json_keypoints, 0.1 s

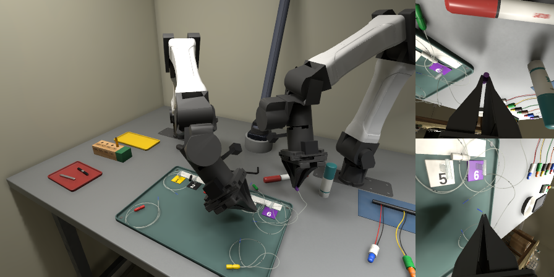R 366 107 55, 0 69 -72, -26 70 67, 0. L 226 170 47, 30 28 -91, -60 80 5, 7. Camera 751 217 422, -77 -44 -46, -49 87 -1
{"right": {"points": [365.3, 23.7, 141.1, 368.1, 100.0, 47.9, 362.9, 114.0, 61.3]}, "left": {"points": [189.3, 136.0, 156.5, 217.5, 180.4, 47.8, 233.6, 159.0, 46.5]}}

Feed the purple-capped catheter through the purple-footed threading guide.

{"right": {"points": [364.7, 28.6, 138.9, 367.2, 105.3, 46.2, 362.3, 119.2, 59.7]}, "left": {"points": [188.0, 136.5, 138.5, 224.3, 182.2, 33.0, 238.4, 163.9, 32.5]}}
